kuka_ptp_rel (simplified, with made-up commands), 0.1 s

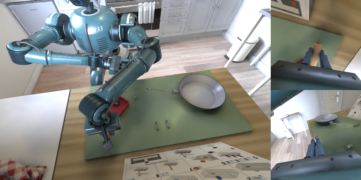R joints 101 0 -108 117 -11 -20 -72, 241 250 924, -7 96 -27, 100 8 2, 5. L joints 106 25 -106 56 109 -90 47, 599 202 908, -1 -4 -100, 31 -95 3, 26. Torso joints 257. Base. Camera 758 354 1415, -60 -11 -79, -13 99 -4

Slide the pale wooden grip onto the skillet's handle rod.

R: PTP_REL {A1 0.26, A2 -0.03, A3 0.09, A4 -0.03, A5 0.21, A6 0.09, A7 0.09}
R: GRIP(0.5)
L: PTP_REL {A1 1.55, A2 3.15, A3 -0.90, A4 4.80, A5 1.62, A6 0.81, A7 6.44}
L: GRIP(0.0)
SET_torso({t1 -1.4})
